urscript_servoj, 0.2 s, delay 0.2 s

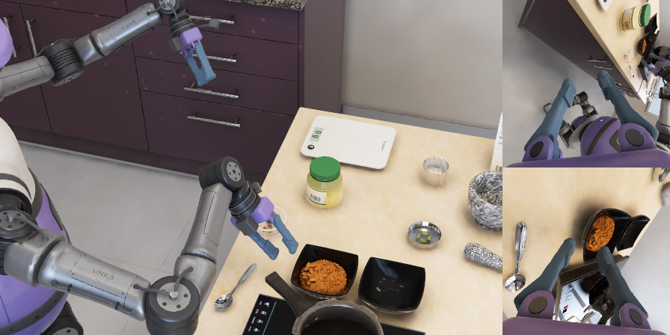R joints 72 50 -72 105 -137 101 2, 565 -348 86, 42 -43 -80, 56 -57 60, 38. L joints 69 30 -37 60 -90 93 32, 648 225 154, 12 -68 -73, 12 -72 69, 38. Torso joints 142. Camera 25 -1398 1326, 31 69 -65, 90 -44 -4
servoj([1.2616, 0.8649, -1.2507, 1.8284, -2.3928, 1.7613, 0.0381]) # right
rq_move(159) # right
servoj([1.2055, 0.5251, -0.6427, 1.0416, -1.5769, 1.6225, 0.5500]) # left
rq_move(158) # left
set_torso([0.142])

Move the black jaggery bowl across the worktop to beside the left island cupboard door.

servoj([1.2065, 0.8722, -1.2788, 1.7322, -2.4425, 1.6298, 0.0019]) # right
